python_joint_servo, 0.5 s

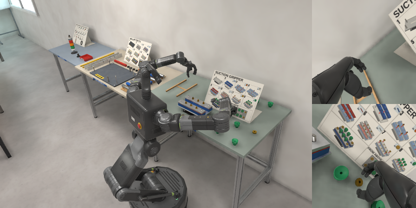R joints 108 51 -110 97 76 -46 34, 578 -225 888, 0 0 -100, 94 34 0, 45, tips 15 17 124, 23 77 125, 6 77 126, -10 40 66, -22 39 60. L joints 110 46 -87 85 73 -78 46, 618 262 1043, 1 0 -100, -100 -9 0, 53, tips 15 -13 124, 23 -81 125, 7 -81 125, -10 -40 66, -21 -39 59. Torso joints 225. Base. Camera -577 -1288 2066, 39 74 -55, 85 -52 -11
right.servo_j([1.892, 0.895, -1.921, 1.700, 1.330, -0.804, 0.591])
right.gripper.move(0.045)
right.move_thumb(0.015, 0.017, 0.124)
right.move_index(0.023, 0.077, 0.125)
right.move_middle(0.006, 0.077, 0.126)
right.move_ring(-0.010, 0.040, 0.066)
right.move_little(-0.022, 0.039, 0.060)
left.servo_j([1.927, 0.802, -1.515, 1.491, 1.266, -1.354, 0.800])
left.gripper.move(0.053)
left.move_thumb(0.015, -0.013, 0.124)
left.move_index(0.023, -0.081, 0.125)
left.move_middle(0.007, -0.081, 0.125)
left.move_ring(-0.010, -0.040, 0.066)
left.move_little(-0.021, -0.039, 0.059)
torso.move(0.225)
base.move(0.000, 0.000, 0.000)

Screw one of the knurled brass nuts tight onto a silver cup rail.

right.servo_j([1.865, 0.886, -1.958, 1.688, 1.295, -0.752, 0.616])
right.gripper.move(0.030)
right.move_thumb(0.015, 0.023, 0.124)
right.move_index(0.023, 0.070, 0.125)
right.move_middle(0.006, 0.067, 0.125)
right.move_ring(-0.010, 0.040, 0.065)
right.move_little(-0.021, 0.039, 0.060)
left.servo_j([1.944, 0.803, -1.544, 1.491, 1.279, -1.339, 0.804])
